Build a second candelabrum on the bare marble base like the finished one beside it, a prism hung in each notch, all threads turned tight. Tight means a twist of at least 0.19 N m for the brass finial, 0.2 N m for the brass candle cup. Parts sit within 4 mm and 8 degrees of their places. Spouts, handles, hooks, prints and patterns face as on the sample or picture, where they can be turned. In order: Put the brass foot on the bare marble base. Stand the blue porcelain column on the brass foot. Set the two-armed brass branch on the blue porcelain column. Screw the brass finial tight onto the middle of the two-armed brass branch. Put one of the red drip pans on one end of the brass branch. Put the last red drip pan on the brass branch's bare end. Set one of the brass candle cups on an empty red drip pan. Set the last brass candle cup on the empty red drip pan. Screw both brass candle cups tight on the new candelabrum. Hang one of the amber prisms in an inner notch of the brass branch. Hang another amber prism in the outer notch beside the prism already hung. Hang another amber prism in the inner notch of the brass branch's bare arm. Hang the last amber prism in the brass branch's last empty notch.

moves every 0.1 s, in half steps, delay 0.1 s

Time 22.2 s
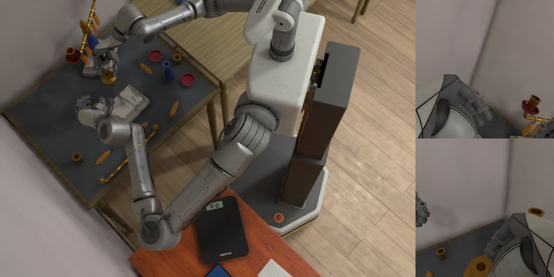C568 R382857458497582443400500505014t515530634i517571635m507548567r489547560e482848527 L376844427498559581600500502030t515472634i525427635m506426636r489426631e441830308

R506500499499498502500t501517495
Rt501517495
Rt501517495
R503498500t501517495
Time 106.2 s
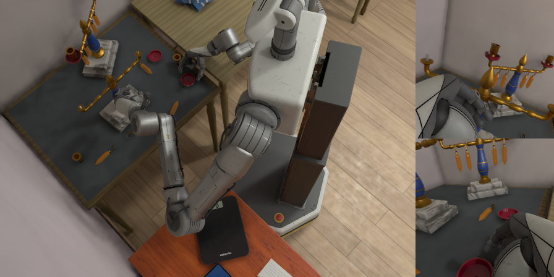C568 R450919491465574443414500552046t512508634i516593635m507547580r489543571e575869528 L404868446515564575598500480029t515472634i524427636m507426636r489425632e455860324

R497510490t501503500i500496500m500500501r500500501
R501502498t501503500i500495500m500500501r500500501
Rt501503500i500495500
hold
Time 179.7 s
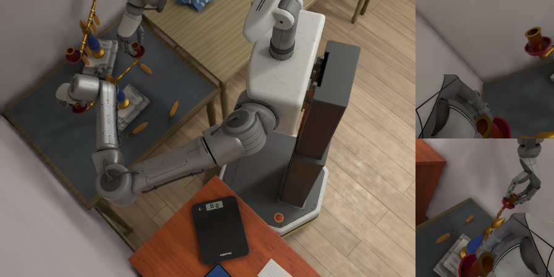C568 R408853486500600500440500420022t516533633i525571636m506572635r489567631e489780559 L358853429500600500593500463022t516468634i526431635m506429636r489435632e415802336

R501498498500506500500t503531487i497477492r500497500 L503498500500506500500t502472489
R501498498501520498500t503529488i497478492m500487495 L503498500500518500500t502472489
R503496500500532500500t503534485i497476491m500487495 L501498498500532500500t502472489
R503498500502538501500t504538482i496474490m499486495 L501498498500538500500t502472489m501511496e503482485
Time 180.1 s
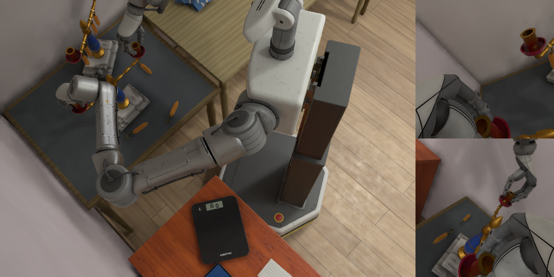C568 R408853486501600500432500426022t516533633i526570635m507571635r489564631e490781560 L358853429500600500589500454022t516468634i525430635m506429636r489435632e416802334

R501498498502538501500t505540480i495473489m499485494 L501496498500538500500t502469487i498518493
R501496498499524502500t505540480 L503496500500524500500t503465485i498521492m500513495
R501496498499510502500t505540480 Lt503466486i497520493
Rt505540480 Lt502470487i497518493m500512495
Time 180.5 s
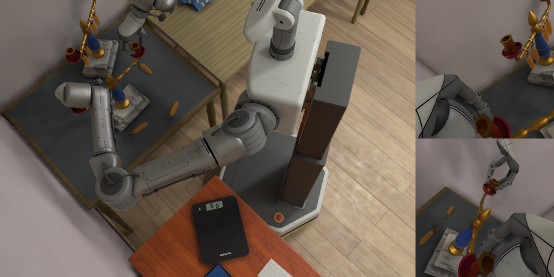C568 R408853486500600500419500442022t516533633i525570635m506571635r489564631e491784561 L358853429500600500577500436022t516468634i526431635m506429636r489435632e416799332

Rt505540480 Lt503466485i497520492m500513495
Rt503531487i498479493m500489496 Lt501476491i498514495m500509496
Rt501511497i499493498m500496499 Lt500491498i499505499m500503499
Rt500499500i499500500m500501500 L503496500t500501500i499500500m500499500
Ri499501500r500501500 Li500499500r500499500
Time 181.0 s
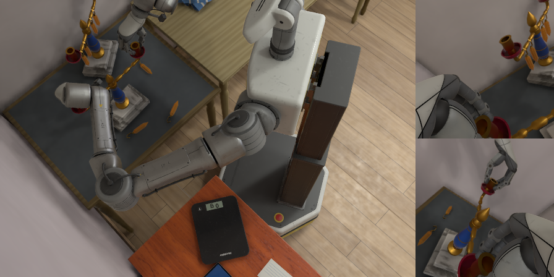C568 R408853486500600500418499443023t515532634i526571636m506571636r489564631e491784561 L358852429500600500577500436024t515469634i525430635m506428636r489435632e416799332

R503498500i499501500m500501500r500502500 Li500499500m500499500r500498500
Rt500501500i499501500m500501500r500502500 L503498500t500500499i500499500r500498500
Rt500499500i499503500m500503500r500504500 Lt500502500i500497500m500497500r500496500
Rt499495500i500504500m500505500r500506500 Lt499504500i500496500m500496500r500496500
Ri500504499m500503500r500509500 Li500497500
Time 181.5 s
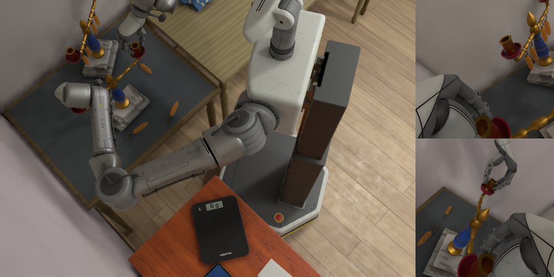C568 R408853485499600500418499443029t515529634i525574636m506574635r489568631e491784561 L358852429500600500577500436030t515471634i525427635m506425636r489431632e416799332

Rt500497500i500501500m500501500 Li500499500m500500499r500496500
Rt501505501i500494500m501495500r500495500 L501498498500502500500t501496501i500505500m500506500r500505500
R503498500501502498500t501509501i500490500m501492500r500494500 Lt501492501i500508500m500509500
R503498500500504500500t502511500i500488500m500489500r500495500 L503498500500504500500t502490500i500511500m500511500r500506499
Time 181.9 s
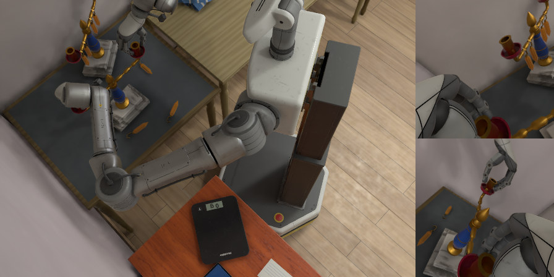C568 R408853486499600500418499443033t515526634i525575636m506575636r489573632e491784561 L358852429500600500577500436032t515473634i525426636m506425635r489429632e416799332

R503500500500506500500t500502499i500497499m500499499r500496500 L503498500500506500500t500499499i499501499m500502499
R504500501t502518494i498490496m500496497 Lt502482494i498509496m500505497
R504500501500504500500t504535486i497481493m500491496 L504500498500504500500t504466486i497518493m500510495
R503498500500506500500t506545478i497474489m499486494e494498495 L504498498502506501500t506456479i497525490m500514494
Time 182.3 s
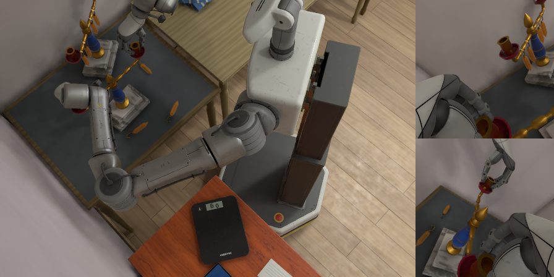C568 R408853485500600500416500445024t515531634i525571636m507571635r489566632e491785561 L358853429500600500575500434024t515470634i525430635m506429636r489435631e416798332

Rt505543478i497473489 Lt505457479
R501498498500512500500t505543479i496472489m499485494r500499500 L502496501500512500500t505458480i497526490m500515494
R501498498500528500500t505542479 L502496501500528500500t505459480
R502498497500536500500t505542479 L502498501500538500500t505459480
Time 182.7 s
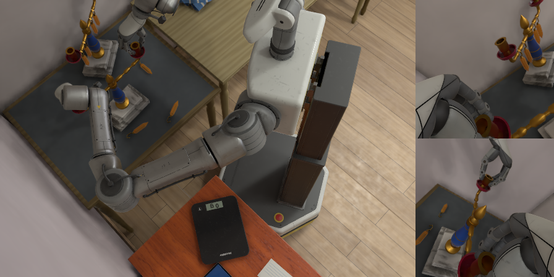C568 R408853486500600500413500450021t516534634i529570635m506571635r489565632e491785561 L358853429500600500571500430021t516467634i526430635m506429636r489435631e416798331

R502498497500540500500t505543479i492475490 L503498500500540500500t505458479i495524490
R501498496500532500500t506543478 L503496500500530500500t505458480
Rt506543478i491475489 L503496500500514500500t505459480
Rt506543478 L504496501500504500500t505459480
